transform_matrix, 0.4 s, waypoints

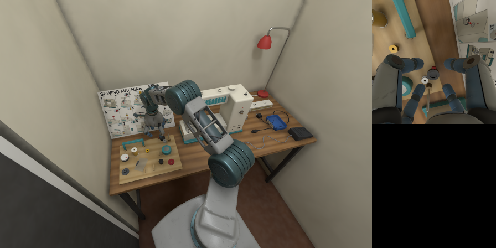R 647 20 800, 2 0 -100, 30 -95 1, 62, tips 0 -41 157, 40 0 158, 0 40 158, -41 0 158. Base. Head -26 47. Camera 14 129 1536, 61 -30 -74, -44 -90 0
matrix: 0.952 0.304 0.021 0.647 0.304 -0.953 -0.001 0.020 0.020 0.007 -1.000 0.800; gripper: 0.062; thumb: 0.000 -0.041 0.157; index: 0.040 0.000 0.158; middle: 0.000 0.040 0.158; ring: -0.041 0.000 0.158
base: 0.000 0.000 0.000
head: -0.455 0.826

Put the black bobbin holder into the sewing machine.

matrix: 0.972 0.236 0.003 0.648 0.236 -0.972 -0.013 0.021 0.000 0.014 -1.000 0.747; thumb: 0.000 -0.040 0.158
